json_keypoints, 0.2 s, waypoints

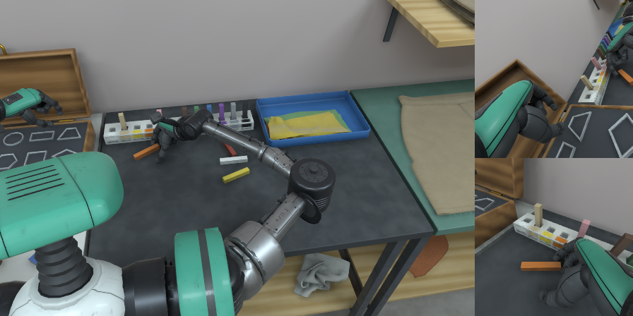R 635 -115 815, -7 50 -86, 99 15 1, 39, tips 15 10 124, 15 84 125, 6 44 74, -10 40 66, -22 39 59. L 695 143 927, 31 -36 -88, -57 67 -47, 12, tips 15 -28 125, 16 -67 126, 6 -43 74, -10 -40 66, -22 -39 59. Base. Camera -183 -200 1593, 69 -13 -72, -18 -98 1
{"right": {"points": [643.3, -175.1, 918.3, 605.9, -119.4, 814.6, 664.2, -110.8, 815.0], "thumb": [15.4, 9.8, 124.2], "index": [15.4, 83.6, 125.3], "middle": [6.3, 43.7, 74.2], "ring": [-9.6, 40.0, 65.8], "little": [-21.6, 39.1, 59.0]}, "left": {"points": [657.9, 186.2, 1032.4, 685.7, 154.3, 918.9, 704.3, 132.6, 934.2], "thumb": [15.3, -27.7, 124.7], "index": [15.6, -66.9, 125.9], "middle": [6.1, -43.2, 74.3], "ring": [-10.0, -40.3, 65.7], "little": [-21.7, -39.0, 59.3]}, "base": [0.0, 0.0, 0.000]}

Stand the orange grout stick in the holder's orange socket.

{"right": {"points": [643.0, -177.2, 917.9, 608.6, -121.0, 814.2, 661.0, -113.2, 814.5], "thumb": [15.3, 15.2, 124.2], "index": [15.4, 79.1, 125.3], "middle": [6.3, 43.7, 72.8], "ring": [-9.6, 40.4, 64.8], "little": [-21.0, 39.1, 58.1]}, "left": {"points": [658.1, 186.1, 1032.2, 686.0, 154.1, 918.8, 704.4, 132.7, 933.9], "thumb": [15.4, -27.5, 124.7], "index": [15.5, -66.9, 125.8], "middle": [5.7, -43.5, 73.7], "ring": [-10.0, -40.3, 65.5], "little": [-21.4, -38.7, 59.1]}, "base": [0.0, 0.1, 0.000]}
